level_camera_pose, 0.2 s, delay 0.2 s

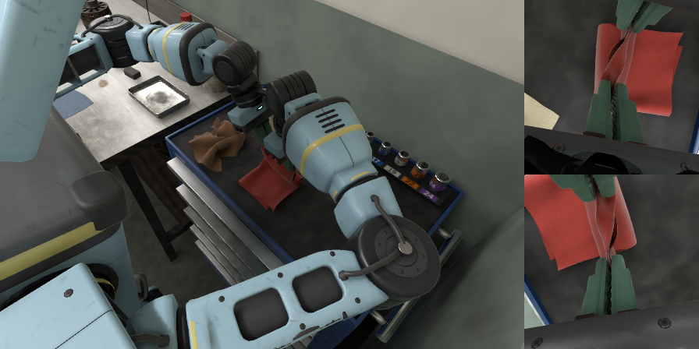R 74 526 457, 9 99 9, 72 -13 68, 3. L 25 521 516, 37 90 -22, -73 14 -67, 4. Base. Camera 761, 1 78 63, 100 -1 0
R518631364509599509572487568003 L506630379537590478427514433004 B500500500

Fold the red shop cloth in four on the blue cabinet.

R513637360515598514571479567000 L500636375543589483428522434007
